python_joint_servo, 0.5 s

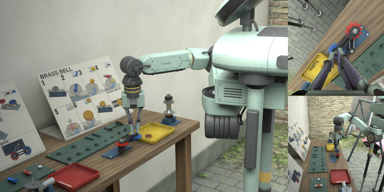R joints 78 109 -74 126 -65 91 -67, 583 -65 81, 0 0 -100, 89 46 0, 7. Torso joints 619. Camera -90 1233 675, 41 -86 -30, -91 -42 -4
arm.servo_j([1.363, 1.911, -1.294, 2.191, -1.136, 1.586, -1.165])
arm.gripper.move(0.007)
torso.move(0.619)

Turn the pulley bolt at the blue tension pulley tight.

arm.servo_j([1.376, 1.923, -1.287, 2.212, -1.124, 1.577, 0.053])
arm.gripper.move(0.000)
